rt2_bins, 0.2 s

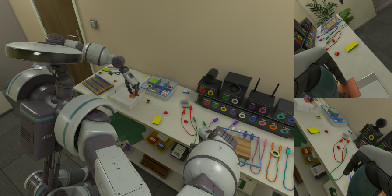R 392 -567 164, 1 -1 -100, 87 50 0, 46, tips 21 13 153, 21 103 154, 8 55 93. L 614 52 102, 1 -1 -100, -5 100 -1, 13, tips 21 -34 153, 24 -79 155, 9 -56 79. Base. Camera -162 -666 943, 60 46 -65, 58 -82 -5

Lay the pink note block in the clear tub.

0 128 128 128 128 128 128 157 128 128 128 128 128 128 128 128 128 142 169 128 128 129 125 255 128 128 128 128 128 128 128 128 128 128 128 128
